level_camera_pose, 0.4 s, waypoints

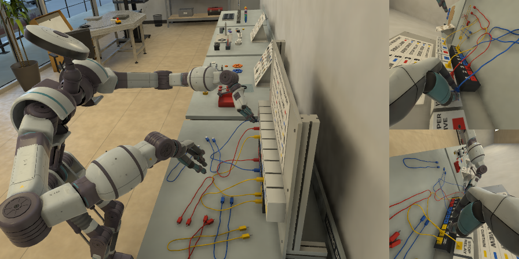R -16 748 989, 64 77 -5, 15 -6 99, 8, tips 21 38 153, 23 79 155, 8 54 93. L 254 791 1437, 62 78 -13, 11 8 99, 1, tips 21 -43 153, 24 -72 155, 8 -56 78. Base. Camera 1830, -3 50 86, 100 6 0
R496687497564577495515494599008t500500500i500500500m500500500 L563698609562578487511508599001t500500500i500500500m500500500 B500500500

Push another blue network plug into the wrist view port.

R496687497564577495515494599009 L564698609562578487511507599000t503478493i504522492
